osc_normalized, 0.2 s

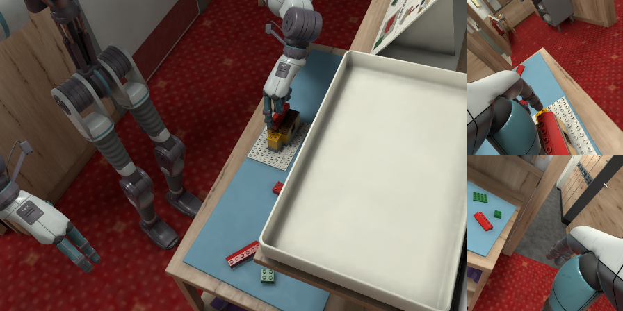R 428 -436 249, 1 1 -100, 100 1 1, 119, tips 21 -14 152, 30 130 154, 6 130 155. L 518 223 122, 0 -1 -100, -17 99 -1, 66, tips 21 0 153, 21 -117 155, 9 -55 79. Base. Camera 1048 -470 1096, -44 40 -80, 78 62 -12

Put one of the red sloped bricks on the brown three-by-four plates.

[0.000, 0.000, 0.000, 0.000, 0.000, 0.000, -1.00, 0.000, 0.000, 0.000, 0.000, 0.000, 0.000, 0.000, 0.000, 0.000, 0.005, -0.026, 0.073, -0.023, 0.003, 0.000, -0.24, 0.000, 0.018, 0.000, 0.000, -0.016, 0.000, 0.000, 0.007, 0.043, 0.000, 0.000, 0.000]
